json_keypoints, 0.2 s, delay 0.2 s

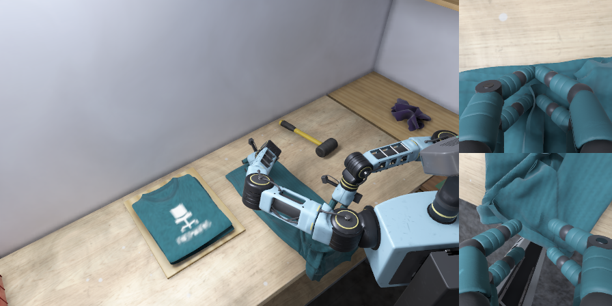R 259 178 1011, -13 22 -97, 75 -61 -24, 27, tips 19 -22 131, 19 22 131, -19 21 131, -19 -21 131. L 623 441 910, 48 32 -82, 46 -88 -7, 0, tips 19 5 132, 19 -6 133, -19 -9 130, -19 8 130. Base. Camera -438 549 2049, 71 -1 -71, -7 -100 -5
{"right": {"points": [274.6, 151.2, 1127.1, 241.1, 192.4, 1016.9, 276.8, 163.5, 1005.4], "thumb": [18.6, -22.0, 131.1], "index": [18.6, 21.5, 131.2], "middle": [-18.6, 21.4, 131.1], "ring": [-18.6, -21.2, 131.1]}, "left": {"points": [565.9, 402.9, 1008.0, 628.1, 432.5, 909.2, 618.8, 450.1, 910.6], "thumb": [18.7, 5.3, 132.3], "index": [18.6, -6.1, 132.5], "middle": [-18.6, -9.0, 130.4], "ring": [-18.6, 8.2, 130.1]}, "base": [0.0, 0.0, 0.000]}

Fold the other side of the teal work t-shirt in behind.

{"right": {"points": [274.7, 151.4, 1127.1, 241.3, 192.5, 1016.9, 276.9, 163.7, 1005.4], "thumb": [18.6, -22.1, 131.0], "index": [18.6, 21.9, 131.1], "middle": [-18.6, 21.5, 131.1], "ring": [-18.6, -21.3, 131.1]}, "left": {"points": [564.2, 404.5, 1013.7, 626.4, 434.1, 914.9, 617.1, 451.8, 916.4], "thumb": [18.7, -19.9, 116.0], "index": [18.6, 30.6, 105.1], "middle": [-18.6, 24.4, 108.3], "ring": [-18.6, -23.9, 108.8]}}
